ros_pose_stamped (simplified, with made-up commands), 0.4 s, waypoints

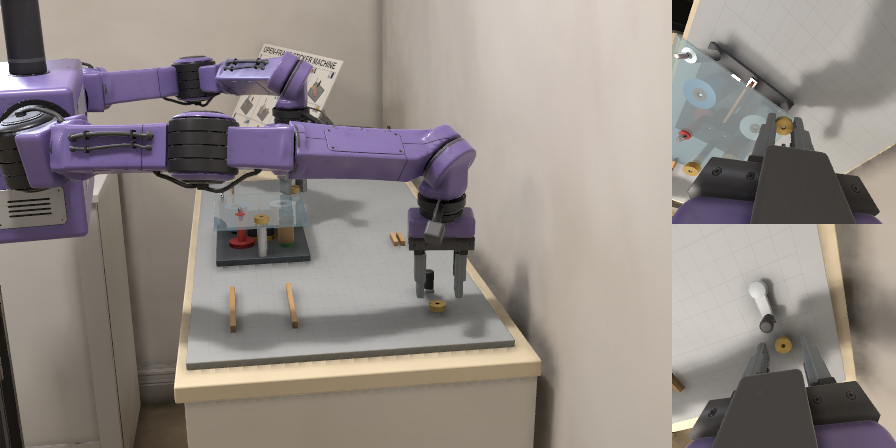R 646 -396 50, 3 10 -99, 97 -25 0, 46. L 501 40 99, 0 0 -100, 93 38 0, 24. Base. Camera 231 -1585 574, 20 93 -32, 98 -22 -2
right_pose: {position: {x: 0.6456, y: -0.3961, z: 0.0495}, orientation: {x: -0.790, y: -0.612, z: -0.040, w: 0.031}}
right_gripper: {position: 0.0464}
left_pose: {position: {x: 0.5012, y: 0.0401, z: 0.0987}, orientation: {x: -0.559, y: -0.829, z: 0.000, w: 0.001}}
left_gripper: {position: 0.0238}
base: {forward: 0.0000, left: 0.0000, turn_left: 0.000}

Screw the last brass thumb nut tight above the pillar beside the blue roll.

right_pose: {position: {x: 0.6438, y: -0.3951, z: 0.0433}, orientation: {x: -0.790, y: -0.612, z: -0.039, w: 0.030}}
left_pose: {position: {x: 0.5015, y: 0.0412, z: 0.0999}, orientation: {x: -0.572, y: -0.820, z: 0.000, w: 0.001}}
left_gripper: {position: 0.0388}
